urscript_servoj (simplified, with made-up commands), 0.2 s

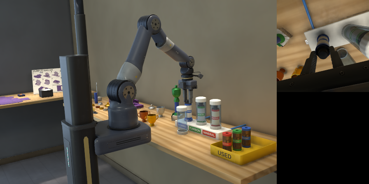R joints -7 37 86 0 57 6, 519 56 160, 1 0 -100, 2 -100 0, 34. Torso joints 526. Base. Camera -582 -1233 503, 51 85 -16, 85 -52 -5
servoj([-0.1194, 0.6397, 1.5035, 0.0021, 0.9898, 0.1014])
rq_move(177)
set_torso([0.526])
set_base([0.000, 0.000, 0.0000])

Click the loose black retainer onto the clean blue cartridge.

servoj([-0.1184, 0.6408, 1.5008, 0.0021, 0.9933, 0.1005])
rq_move(175)
set_base([0.000, 0.000, -0.0001])
